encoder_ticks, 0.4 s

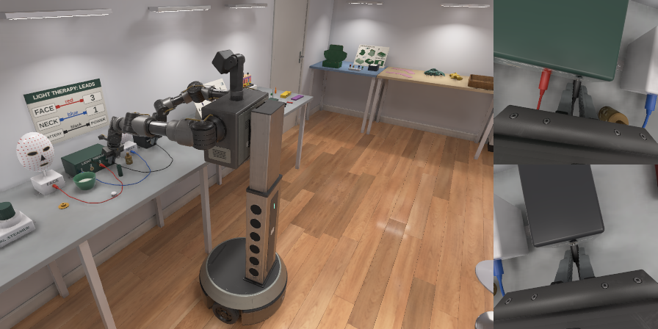R joints 92 4 -123 55 -52 -3 -25, 739 -142 43, 44 -6 -90, -14 -99 0, 13. L joints 89 4 -125 38 -44 11 -51, 784 168 43, 43 -6 -90, -14 -99 0, 13. Torso joints 745. Base. Camera -595 1225 909, 37 -79 -49, -90 -44 1
3094,2091,648,2668,1457,2009,1761,13,3059,2090,624,2483,1552,2172,1473,13,745,0,0,2048

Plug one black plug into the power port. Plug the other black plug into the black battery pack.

3091,2088,648,2650,1466,2014,1750,0,3054,2085,622,2467,1560,2169,1470,0,745,0,0,2048
